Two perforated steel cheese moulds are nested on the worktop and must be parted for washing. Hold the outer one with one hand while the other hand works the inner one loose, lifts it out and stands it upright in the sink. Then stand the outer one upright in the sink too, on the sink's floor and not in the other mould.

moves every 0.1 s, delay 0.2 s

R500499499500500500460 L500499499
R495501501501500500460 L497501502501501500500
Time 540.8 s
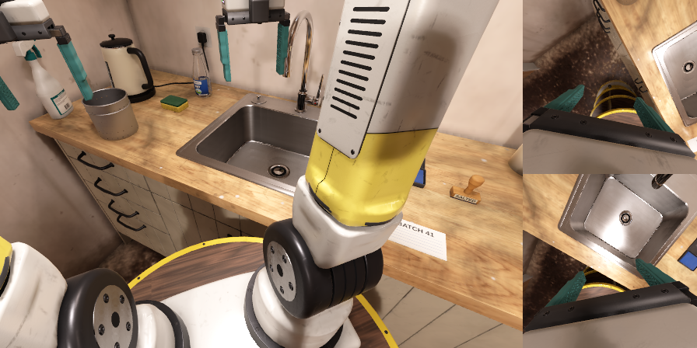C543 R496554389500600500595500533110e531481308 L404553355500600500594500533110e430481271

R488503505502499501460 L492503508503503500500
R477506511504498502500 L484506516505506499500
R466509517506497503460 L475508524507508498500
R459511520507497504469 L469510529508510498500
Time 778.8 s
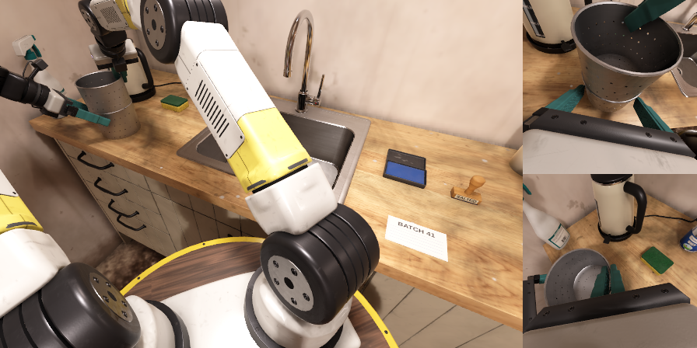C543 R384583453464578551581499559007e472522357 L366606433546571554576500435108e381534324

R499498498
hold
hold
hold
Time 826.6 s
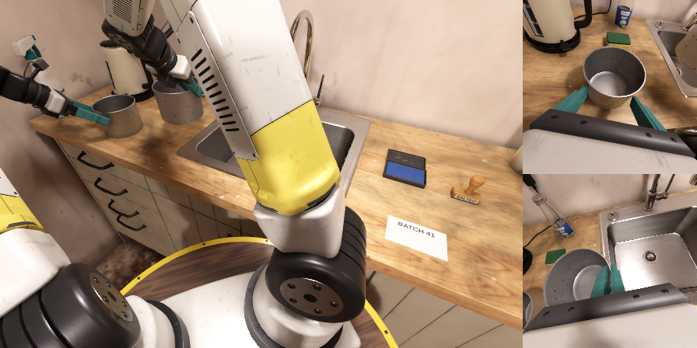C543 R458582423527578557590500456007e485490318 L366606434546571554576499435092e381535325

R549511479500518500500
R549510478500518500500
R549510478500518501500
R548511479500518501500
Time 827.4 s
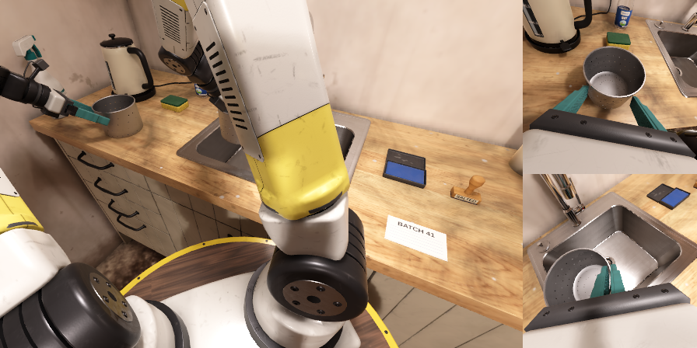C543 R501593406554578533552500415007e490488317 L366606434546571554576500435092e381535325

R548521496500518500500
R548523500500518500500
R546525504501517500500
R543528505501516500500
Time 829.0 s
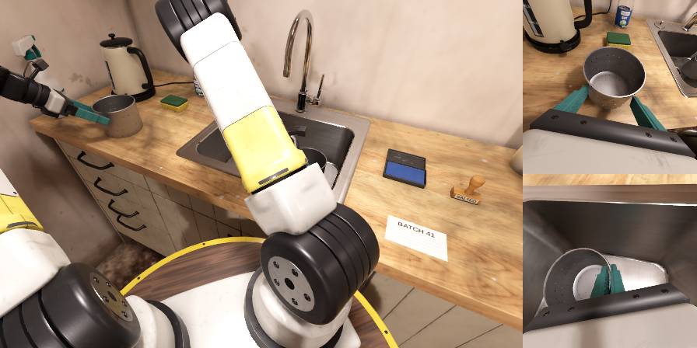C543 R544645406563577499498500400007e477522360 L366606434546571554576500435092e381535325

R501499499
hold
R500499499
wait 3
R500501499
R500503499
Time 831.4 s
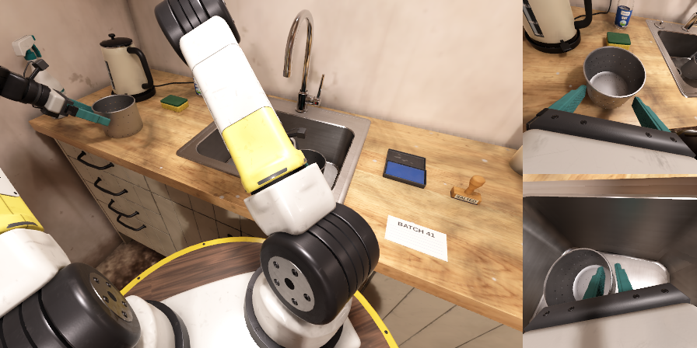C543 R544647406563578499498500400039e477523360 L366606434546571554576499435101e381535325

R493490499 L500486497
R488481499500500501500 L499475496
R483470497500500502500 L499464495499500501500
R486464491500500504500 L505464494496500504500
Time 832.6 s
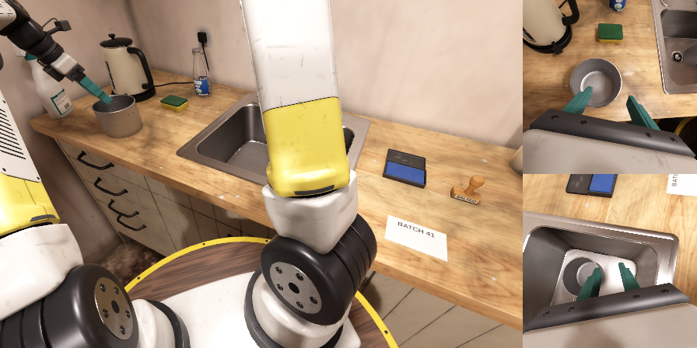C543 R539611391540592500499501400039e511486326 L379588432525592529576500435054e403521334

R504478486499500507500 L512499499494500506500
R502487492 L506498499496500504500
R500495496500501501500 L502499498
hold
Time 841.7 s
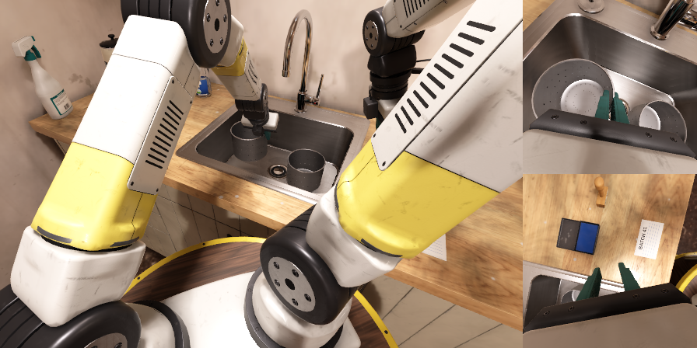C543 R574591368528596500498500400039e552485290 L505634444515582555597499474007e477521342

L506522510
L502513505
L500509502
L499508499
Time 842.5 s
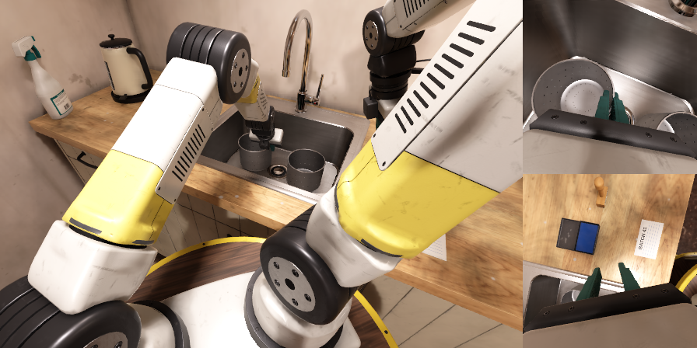C543 R574591368528596500498500400039e552485290 L509648449515582555597500474007e481534348

hold
hold
R497499498
hold
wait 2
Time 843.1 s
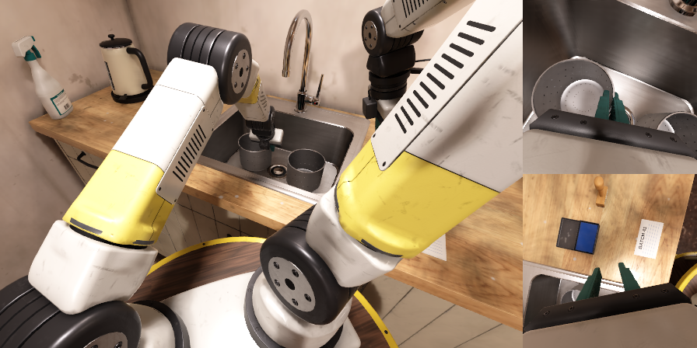C543 R573591368528596500498500400039e552485290 L509648449514582555597501474007e481534348

L499498499500500500500
hold
L500498499
hold
L500498499500500500532
L500499499
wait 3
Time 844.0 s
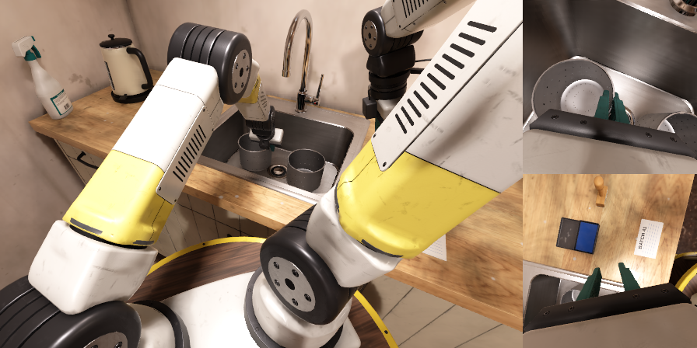C543 R574591368528596500498500400039e552485290 L509648449514582555597500474028e481534348

L499495496
L497488491500500499500
L495478485
L493469479
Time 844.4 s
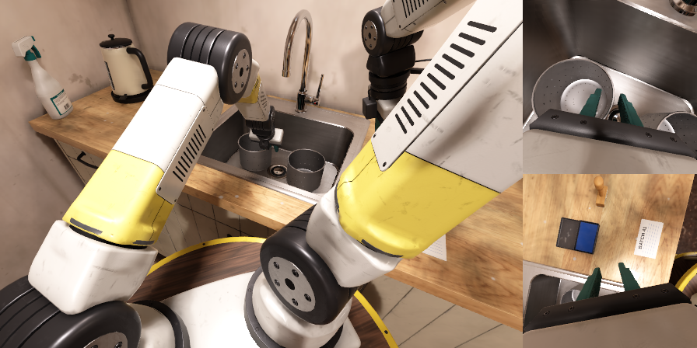C543 R574591368528596500498500400039e552485290 L509647448515582555597500474039e480531347

L491463474
L488461472
L483461472500500500500
L478463472
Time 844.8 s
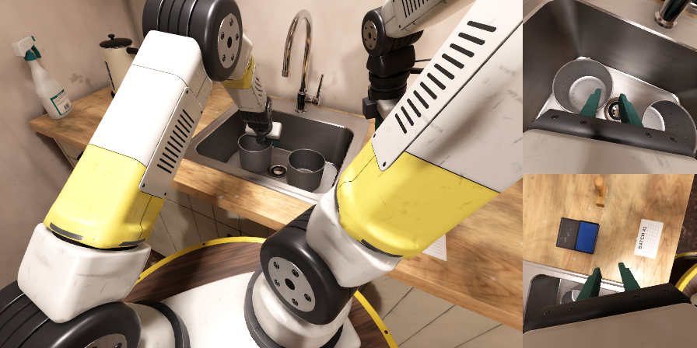C543 R574591368528596500498500400039e552485290 L505633439515582555597500474039e476515337

L473465472
L471466473
L470467473
L469467473
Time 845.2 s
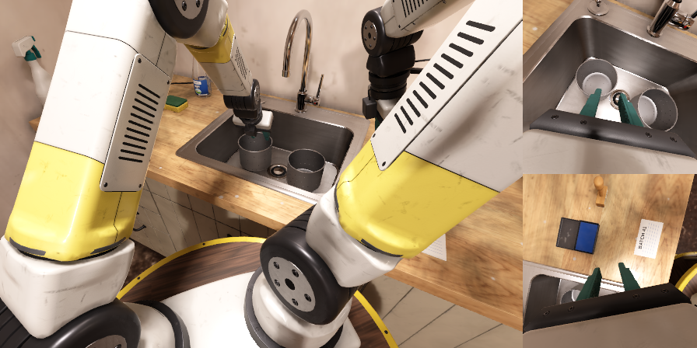C543 R574591368528596499498500400039e552484290 L496617427516582556597499474039e467500325

L470468475
L473471477
L479477481
L485484486
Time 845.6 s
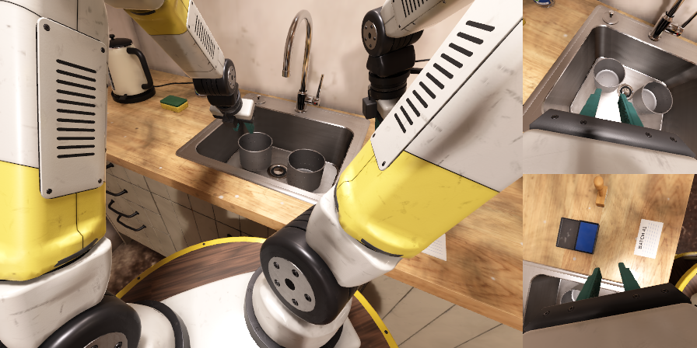C543 R574591368528596499498500400039e552484290 L483603416516582556597499474039e455490311

L491491492
hold
hold
hold
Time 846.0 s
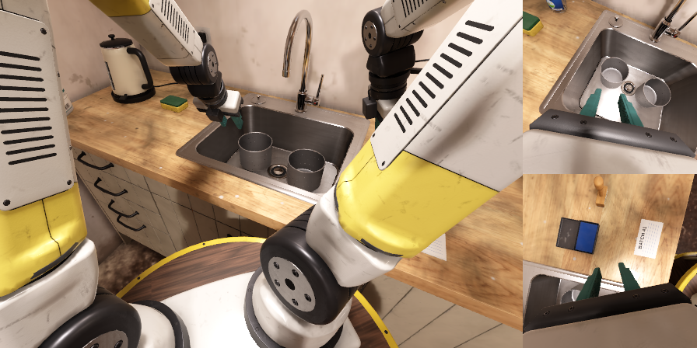C543 R574591368528596500498500400039e552484290 L478597411515582555597499474039e452487306

hold
hold
hold
hold
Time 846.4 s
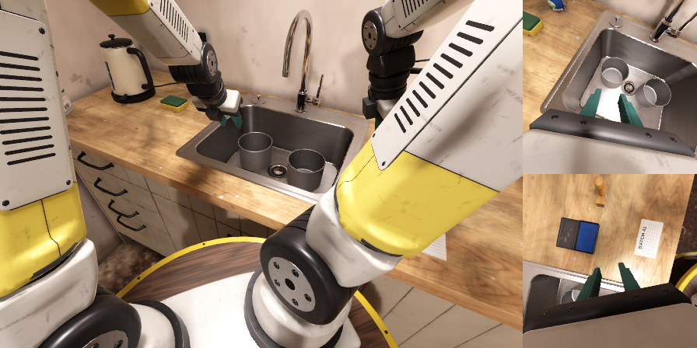C543 R574591368528596500498500400039e552484290 L478597411515582555597499474039e452487306

hold
hold
hold
hold
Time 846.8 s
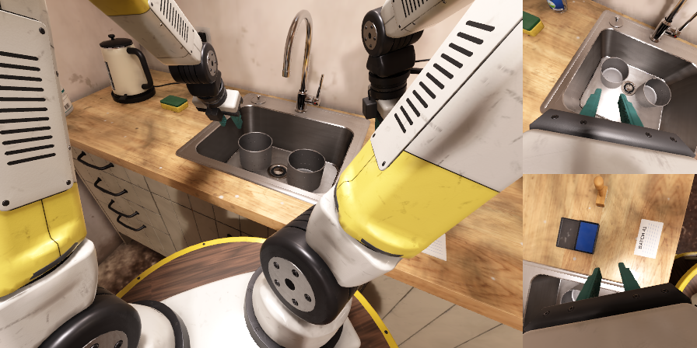C543 R574591368528596500498500400039e552484290 L478598411515582555597499474039e452487306

hold
hold
hold
hold
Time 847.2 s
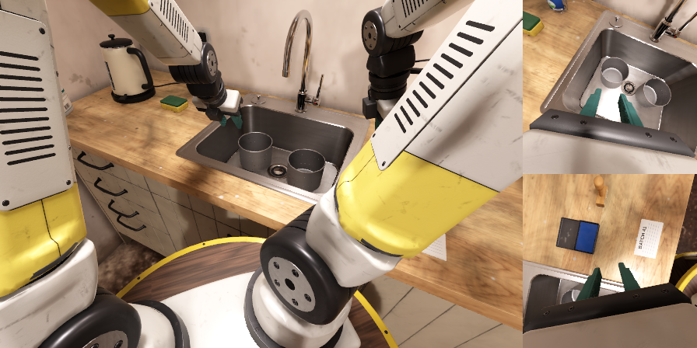C543 R574591368528596500498500400039e552484290 L478598411515582555597499474039e452487306

done
